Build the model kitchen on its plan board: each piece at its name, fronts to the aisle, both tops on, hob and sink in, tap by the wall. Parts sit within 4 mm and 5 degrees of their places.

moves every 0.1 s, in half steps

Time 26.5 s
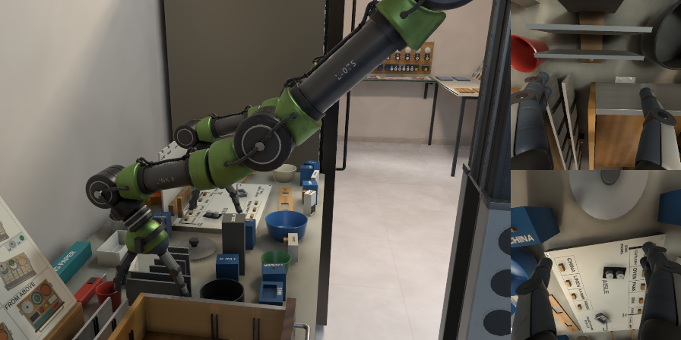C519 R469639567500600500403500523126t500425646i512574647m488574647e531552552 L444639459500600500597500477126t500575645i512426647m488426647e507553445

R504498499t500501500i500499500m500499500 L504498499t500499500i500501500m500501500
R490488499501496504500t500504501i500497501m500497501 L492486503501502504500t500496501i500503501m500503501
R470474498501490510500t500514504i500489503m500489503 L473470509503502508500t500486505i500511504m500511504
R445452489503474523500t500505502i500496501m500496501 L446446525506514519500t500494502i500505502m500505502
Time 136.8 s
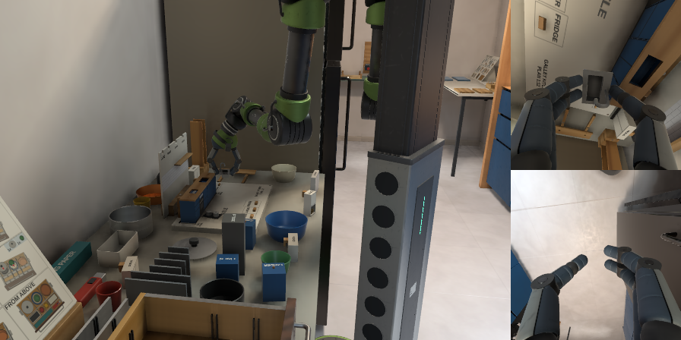C519 R644625710500600500402500518023t500479646i512520647m488520647e603573631 L469630631495600508401496490036t500527646i512474647m488473647e523573548

L398456448509546521500
L421494459506536519500
L451524473
L474536486501512506500
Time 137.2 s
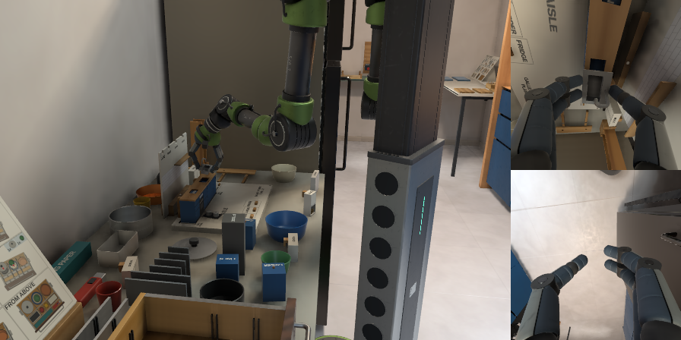C519 R644625710500600500402500518023t500479646i512520647m488520647e603573631 L455626624488598513402486512036t500527646i512474647m488473647e525574541

L491532493
L499522496
hold
hold
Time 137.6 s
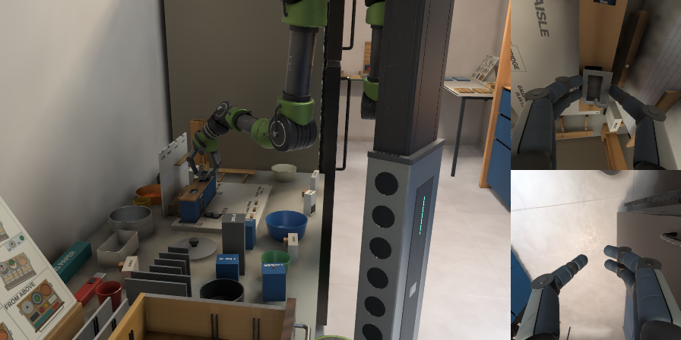C519 R644625710500600500402500518023t500479646i512520647m488520647e603573631 L454630624487598514402485514036t500527646i512474647m488473647e525574541

L500500498
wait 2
L498502498
L499504496
L499506496
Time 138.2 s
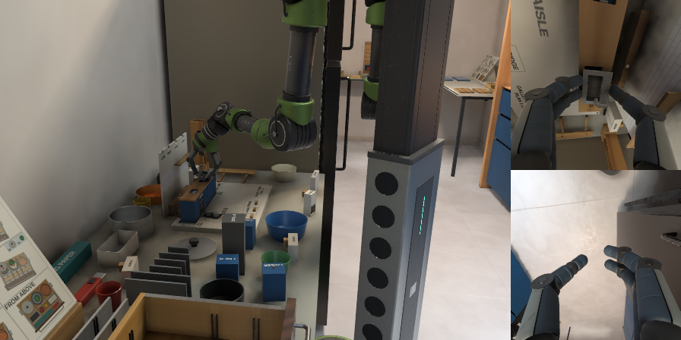C519 R644625710500600500402500518023t500479646i512520647m488520647e603573631 L454631624487598514402485514036t500527646i512474647m488473647e525574541

L501508496
hold
L502504496
L503502494
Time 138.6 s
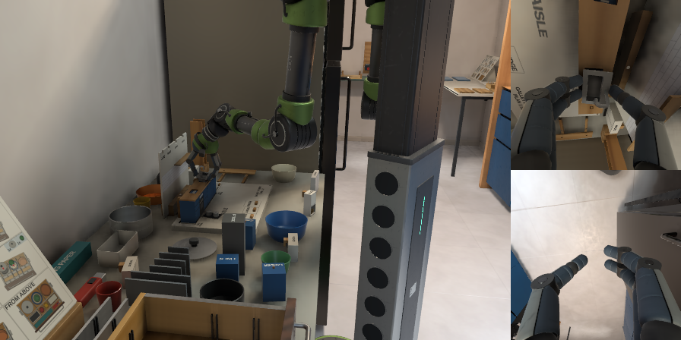C519 R644625710500600500402500518023t500479646i512520647m488520647e603573631 L454632624487598514402485514036t500527646i512474647m488473647e525574541

L505500493
L503500492500500498500
L503500492497500496500
L499502496491500489500
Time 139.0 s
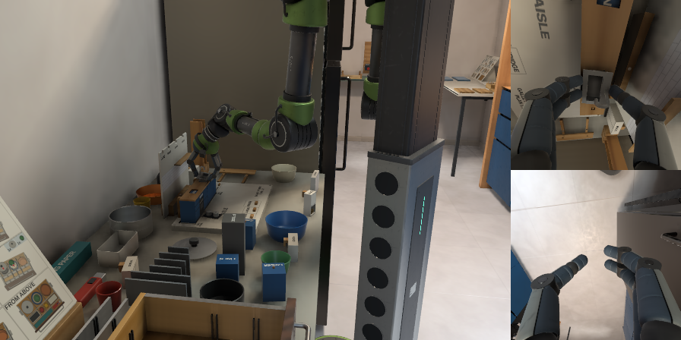C519 R644625710500600500402500518023t500479646i512520647m488520647e603573631 L454632623488598513402486514036t500527646i512474647m488473647e525574540

L498504500486500484500
L496504503482500480500
L496504503483500478500
L494504503486500480500
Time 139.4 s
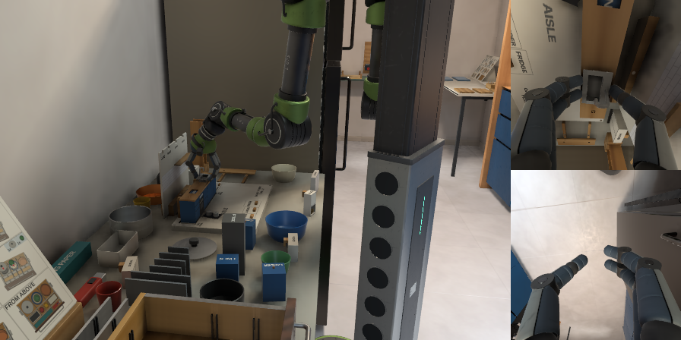C519 R644625710500600500402500518023t500479646i512520647m488520647e603573631 L454633623498600505401497514036t500527646i512474647m488473647e521573546

L494504501490500483500
hold
hold
hold
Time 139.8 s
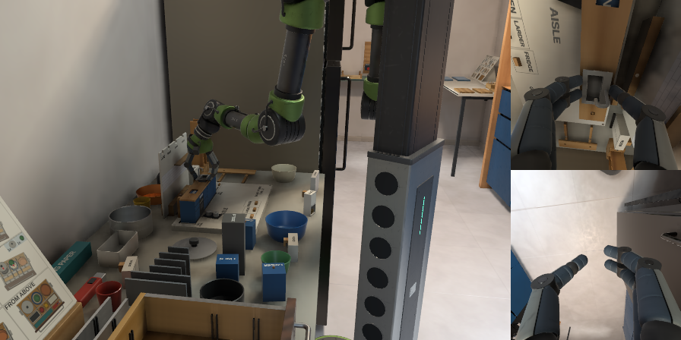C519 R644625710500600500402500518023t500479646i512520647m488520647e603573631 L453634623505600501401505514036t500527646i512474647m488473647e518572550

L500500498
hold
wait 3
Lt500499500i500501500m500501500
Lt500501500i500499500m500499500
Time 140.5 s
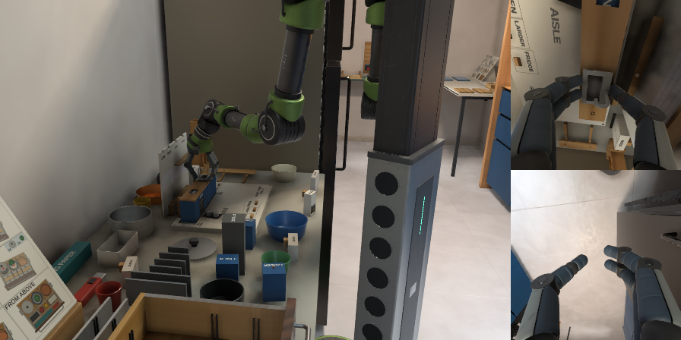C519 R644625710500600500402500518023t500479646i512520647m488520647e603573631 L453634624505600501401505514037t500527646i512474647m488473647e518572550

Lt500503500i500498500m500498500
Lt500504500i500496500m500496500
Li500497500m500497500
hold
hold
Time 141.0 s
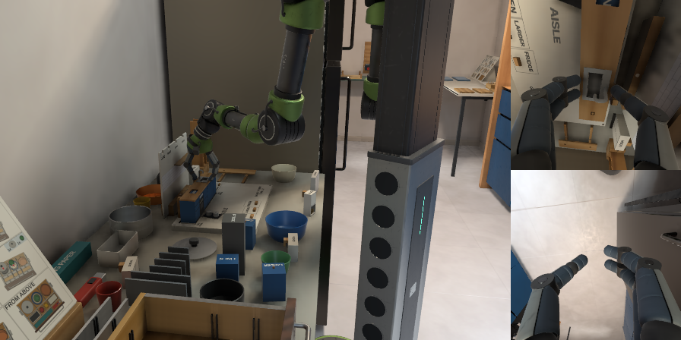C519 R644625710500600500402500518023t500479646i512520647m488520647e603573631 L453634624505600501401505514044t500531646i512470647m488470647e518572550

L500494498t500503500i500497500m500498500
L500476498
L500452498i500498500
L501430496
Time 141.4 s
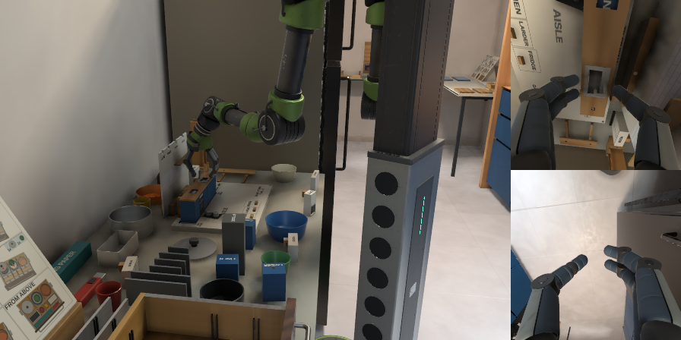C519 R644625710500600500402500518023t500479646i512520647m488520647e603573631 L453630624505600501401505514048t500533646i512468647m488468647e518572550

L501420494500496500500
L505432480500482500500
L511452465500464500500t500496500i500504500m500505500
L517484446498442500500t500488500i500512500m500512500
